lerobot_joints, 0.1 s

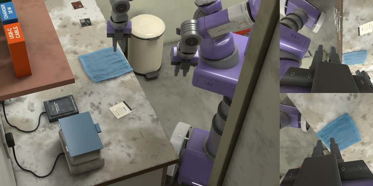R joints 42 1 -22 122 -15 40 -76, 167 -500 1006, -1 -1 -100, 39 -92 0, 22. L joints -47 46 15 98 -11 55 91, 243 -219 1051, -16 -11 -98, 39 -92 4, 21. Torso joints 269. Camera 1368 25 2164, -64 -23 -74, -37 93 4
{"right_j1.pos": 41.9, "right_j2.pos": 1.1, "right_j3.pos": -21.6, "right_j4.pos": 122.0, "right_j5.pos": -14.5, "right_j6.pos": 39.7, "right_j7.pos": -76.4, "right_grip.pos": 24, "left_j1.pos": -46.7, "left_j2.pos": 45.7, "left_j3.pos": 14.5, "left_j4.pos": 97.8, "left_j5.pos": -11.4, "left_j6.pos": 54.7, "left_j7.pos": 90.8, "left_grip.pos": 23, "t1.pos": 268.6}

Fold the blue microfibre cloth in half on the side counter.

{"right_j1.pos": 45.5, "right_j2.pos": 3.3, "right_j3.pos": -24.2, "right_j4.pos": 122.1, "right_j5.pos": -11.5, "right_j6.pos": 36.2, "right_j7.pos": -88.2, "right_grip.pos": 24, "left_j1.pos": -50.5, "left_j2.pos": 52.0, "left_j3.pos": 14.0, "left_j4.pos": 94.6, "left_j5.pos": -9.1, "left_j6.pos": 50.0, "left_j7.pos": 96.6, "left_grip.pos": 23, "t1.pos": 268.6}
